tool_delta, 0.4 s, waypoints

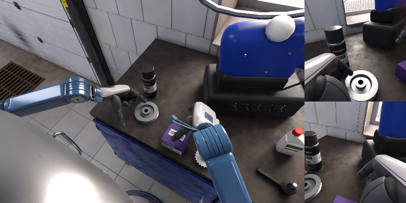R 68 685 378, -39 89 25, 52 -1 85, 93, tips 21 -11 176, 22 144 177, 9 62 106, -14 57 94, -30 55 85. L -154 742 480, 39 88 -28, -59 0 -81, 100, tips 21 16 175, 21 -148 176, 9 -62 106, -14 -57 94, -31 -55 85. Camera 1673, -7 81 58, 100 9 0

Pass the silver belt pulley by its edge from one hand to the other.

R500500500500500500501t500500500i500500500m500500500r500500500l501500500 L506484505518499468501t500500500i501500500m501500500r500500501l501500500
